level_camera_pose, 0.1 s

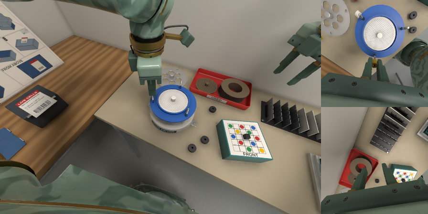R 379 241 280, -1 100 1, 26 1 -96, 42. L -24 259 241, 0 100 0, 6 0 -100, 13. Base. Head 17 56. Camera 407, 0 83 56, 100 0 0
R595560320499600501526501404042 L494565310500600500506500400013 B500500500 E500500

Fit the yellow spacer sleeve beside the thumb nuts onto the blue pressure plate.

L494568310500600501506501400006
